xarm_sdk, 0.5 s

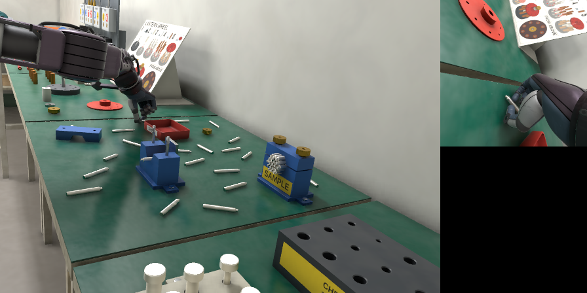R 621 25 -1, 18 -19 -97, 73 68 0, 4, tips 15 26 90, 15 47 91, 6 36 62, -8 34 55, -18 33 50. Base. Camera 158 -946 312, 58 75 -32, 81 -58 11
arm.set_servo_cartesian([621.1, 24.5, -1.1, 179.8, 15.0, 132.7])
arm.set_gripper_position(37)
arm.move_thumb(14.5, 25.7, 90.3)
arm.move_index(15.4, 47.4, 91.3)
arm.move_middle(5.5, 36.4, 61.9)
arm.move_ring(-8.2, 34.1, 55.1)
arm.move_little(-18.0, 33.1, 50.3)
base.move(0.0, 0.0, 0.0)

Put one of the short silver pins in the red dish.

arm.set_servo_cartesian([620.3, 23.8, -2.7, 180.0, 15.0, 132.8])
arm.set_gripper_position(0)
arm.move_thumb(16.3, 41.9, 82.8)
arm.move_index(18.8, 32.6, 82.7)
arm.move_middle(5.5, 36.4, 59.4)
arm.move_ring(-8.2, 34.1, 53.1)
arm.move_little(-18.0, 33.1, 48.3)
